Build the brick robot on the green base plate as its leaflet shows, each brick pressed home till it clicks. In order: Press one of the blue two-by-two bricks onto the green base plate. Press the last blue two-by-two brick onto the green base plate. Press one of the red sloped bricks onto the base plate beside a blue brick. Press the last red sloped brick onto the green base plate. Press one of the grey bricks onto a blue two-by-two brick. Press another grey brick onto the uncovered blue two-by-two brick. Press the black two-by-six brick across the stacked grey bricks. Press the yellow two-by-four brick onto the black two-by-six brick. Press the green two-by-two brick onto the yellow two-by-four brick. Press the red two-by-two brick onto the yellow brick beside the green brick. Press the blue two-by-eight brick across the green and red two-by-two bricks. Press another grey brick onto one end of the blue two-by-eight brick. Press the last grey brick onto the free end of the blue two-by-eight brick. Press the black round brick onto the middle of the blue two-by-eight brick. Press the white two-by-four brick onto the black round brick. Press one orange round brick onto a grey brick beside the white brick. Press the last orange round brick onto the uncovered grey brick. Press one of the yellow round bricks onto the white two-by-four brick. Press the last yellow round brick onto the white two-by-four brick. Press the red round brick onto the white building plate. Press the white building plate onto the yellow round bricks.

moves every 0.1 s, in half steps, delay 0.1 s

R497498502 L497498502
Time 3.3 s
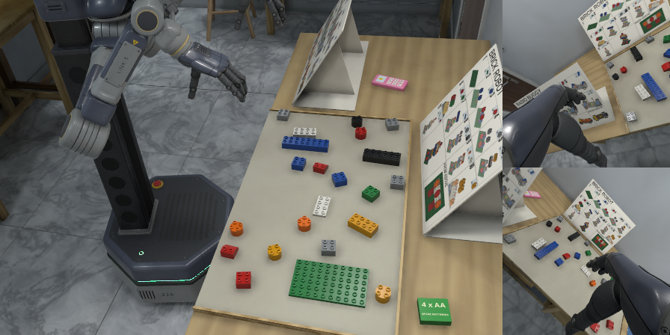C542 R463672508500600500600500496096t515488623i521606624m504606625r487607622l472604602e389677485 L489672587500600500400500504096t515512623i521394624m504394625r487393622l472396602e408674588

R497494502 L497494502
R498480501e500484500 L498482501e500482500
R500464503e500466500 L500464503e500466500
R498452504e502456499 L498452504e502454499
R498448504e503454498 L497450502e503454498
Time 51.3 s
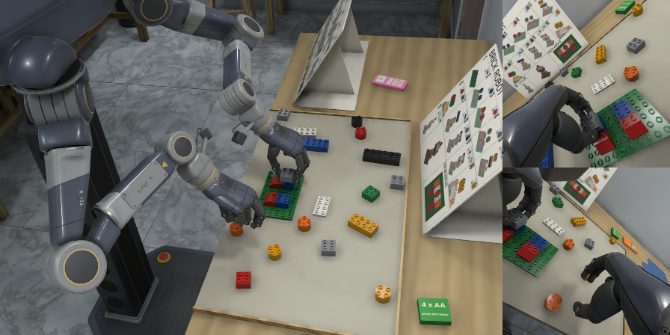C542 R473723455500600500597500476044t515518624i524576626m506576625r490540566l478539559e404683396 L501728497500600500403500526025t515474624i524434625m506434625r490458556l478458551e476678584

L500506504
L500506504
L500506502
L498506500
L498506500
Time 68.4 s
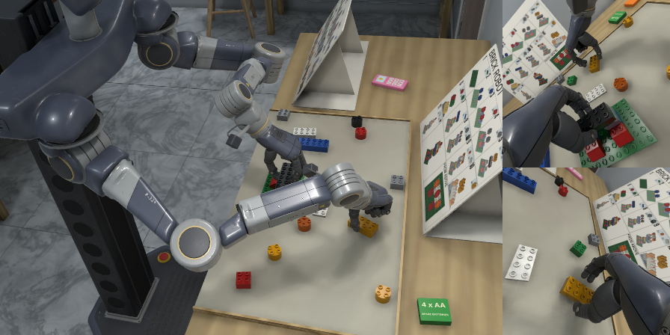C542 R543736460500600500567500574043t515517625i523576625m507576626r490540566l478539560e455693412 L500725490500600500404500528025t515474624i523433625m506433625r490457556l478459551e491693572

L496508500t502468487l500499500
L496512500
L498516500
L498522500
L496526500t504467487m500517493
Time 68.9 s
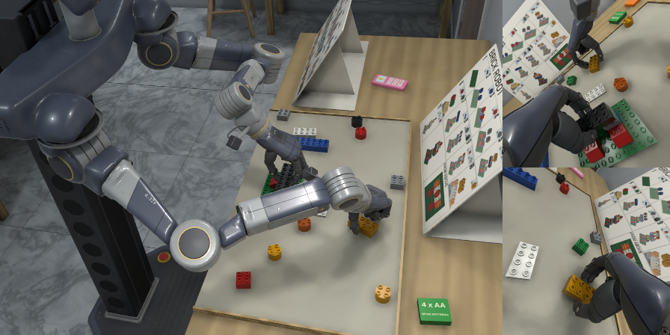C542 R543737460500600500567500574043t515517625i523576625m507576626r490540566l478539560e455693413 L500726490501600500404501528025t515474624i523434625m506434625r490457556l478458551e490694572

L496530502
L496532502
L496532500
R500500500
hold
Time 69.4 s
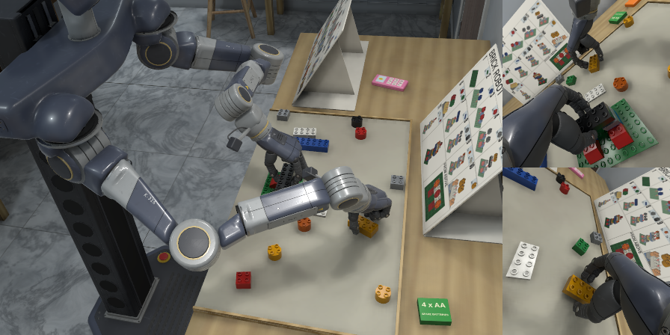C542 R543737460500600500567500574043t515517625i523576625m507576626r490540566l478539560e455693413 L500727490501600499404501528025t515475624i523435624m506435624r490457556l478458551e490695572

hold
hold
hold
R502500500
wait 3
L494530502
L494532502
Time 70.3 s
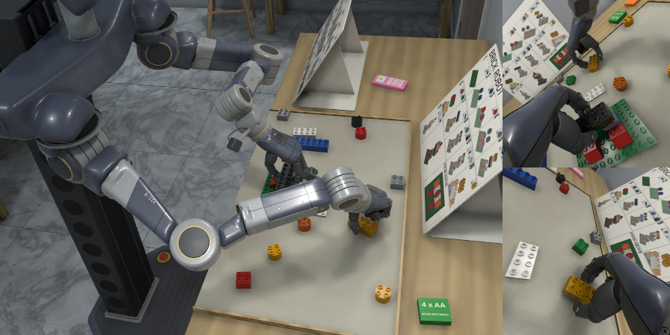C542 R543737460500600500567500574043t515517625i523576625m507576626r490540566l478539560e455693413 L500727490501600499404502528025t515475624i523435624m506435624r490457556l478458551e490695572

L494532500
hold
L494508502t501481492i499513496m500507498
Lt500483494
hold
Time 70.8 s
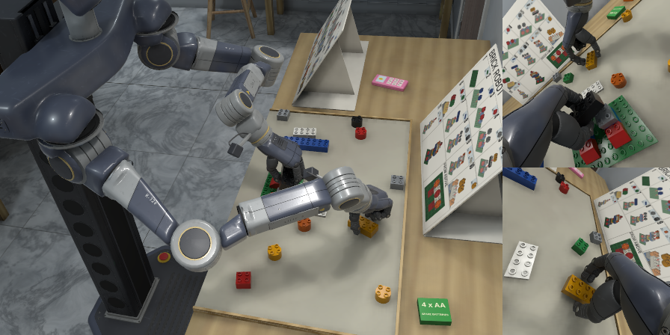C542 R543737460500600500567500574043t515517625i523576625m507576626r490540566l478539560e455693413 L500730490501600501404501528000t517460620i523444622m506447621r489457556l478458551e490696572

L494512500t501481492i498510497m499503499
L494516500
hold
Lt502479491i498510497m500505498
hold
hold
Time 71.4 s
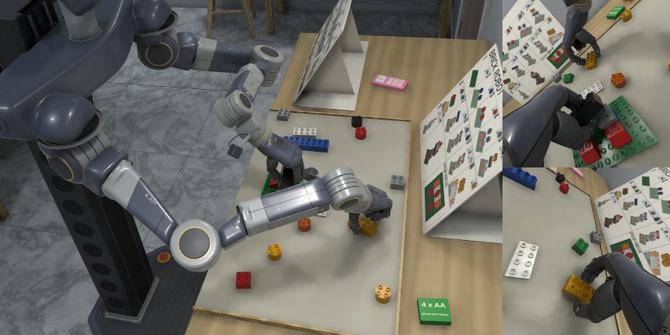C542 R543737460500600500567500574043t515517625i523576625m507576626r490540566l478539560e455693413 L500731490502600502404501528000t517461620i523443623m506448621r489456556l478458551e490696572

L494518502
L494522502
L492522502
L492522502
hold
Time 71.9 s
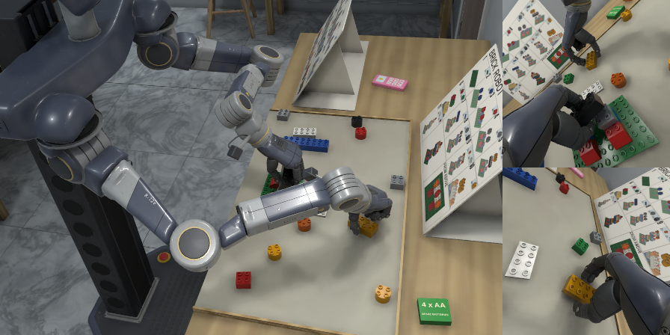C542 R543737460500600500567500574043t515517625i523576625m507576626r490540566l478539560e455693413 L500731490503600502404502529000t518461621i522443623m506449621r489456555l478458551e490696572

hold
L492526502
L492530502
Le489512517
hold
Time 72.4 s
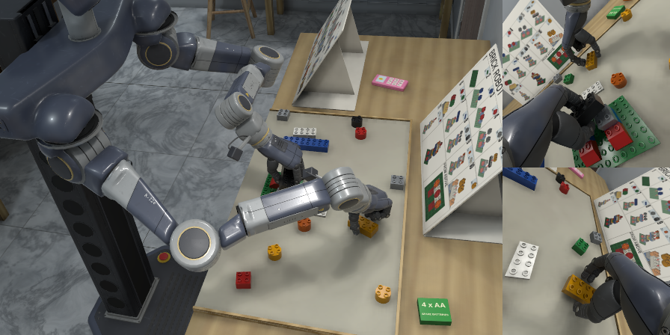C542 R543737460500600500567500574043t515517625i523576625m507576626r490540566l478539560e455693413 L501731489504600503404502529000t518461621i522443623m506449621r490456555l478458551e490695571

hold
hold
L490534505
L490536505
L490536505493498508500
hold
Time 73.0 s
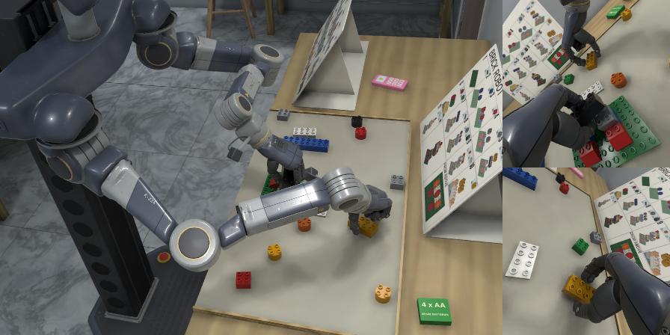C542 R543737460500600500567499574043t515517625i523576625m507576626r490540566l478539560e455693413 L501731489504600503404503529000t519461621i522443623m506450621r490456555l478458551e490695571

L488536505
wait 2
L488528505
L488520507
L488512507
L490506507
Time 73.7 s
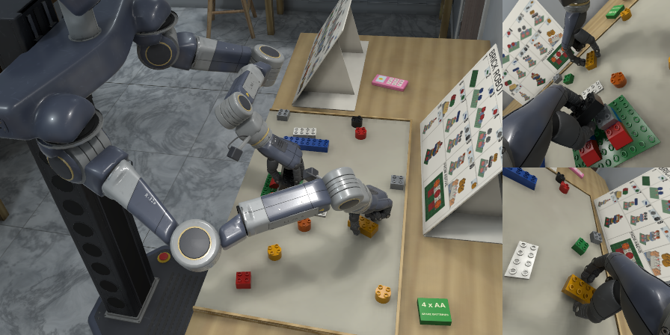C542 R543737460500600500567500574043t515517625i523576625m507576626r490540566l478539560e455693413 L500731490503600503404502529000t519461621i522443623m506449621r489456555l478458551e490695572

L490502505
L492498504
L494496502
L496496500
hold
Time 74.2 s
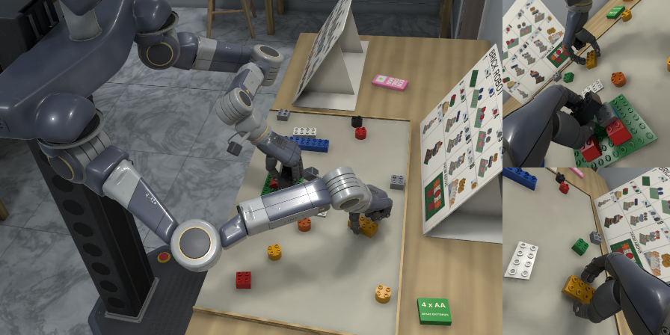C542 R543737460500600500567500574043t515517625i523576625m507576626r490540566l478539560e455693413 L499730490500600501404500528000t519459620i522444623m506449621r489456555l478458551e489696573

hold
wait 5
Lt500491496i500505498m500502498
Lt500499500i500501500m500501500r500500501
Lt500501500i500498500m500498500r500500501
Lt500502500i500497500m500497500r500500501
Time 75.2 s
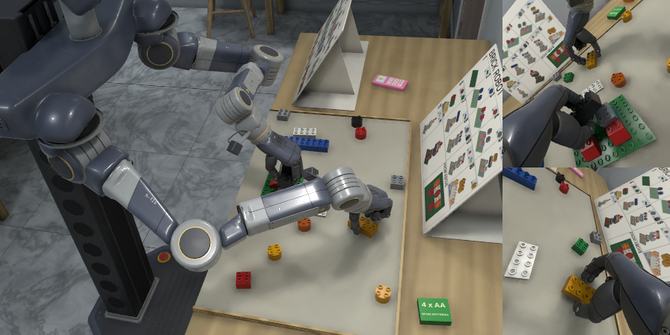C542 R543737460500600500567500574043t515517625i523576625m507576626r490540566l478539560e455693413 L499730490500600500404500528001t519462621i522442623m506449621r489456556l478458551e489696573

Lt500502500i500496500m500496500r499500500
L498500500t499509501i500491501m500487502r500501502l500501501
Lt497520503i501483502m500481503r501504504l501502504
Lt497521503i501487502m500481503r501502504l501501503
L498500500t497512502i501492501m500488502r500501506l501502505
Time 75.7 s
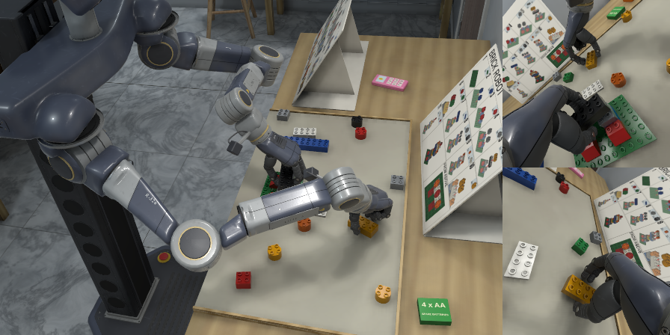C542 R543737460500600500567500574043t515517625i523576625m507576626r490540566l478539560e455693413 L499730490500600500404500528036t517479623i523427625m506429624r490459559l478459554e489696573

Lr500500505l500500503
Li500499500r500501504l500500503
Li500499500r500500502l500500502
Lr500500502
L498500500
Ll501500501
hold
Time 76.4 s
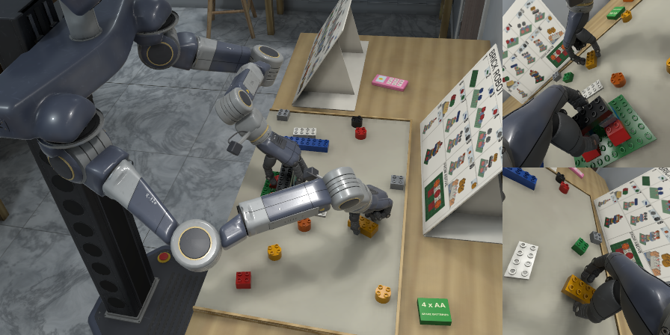C542 R543737460500600500567500574043t515517625i523576625m507576626r490540566l478539560e455693413 L499730490500600500404500528043t515482624i524424625m506424625r490460566l479460559e489696573

L498500500
L498502500l500501501
hold
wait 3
L498488500500496500500
L498476500500490500500e511488485
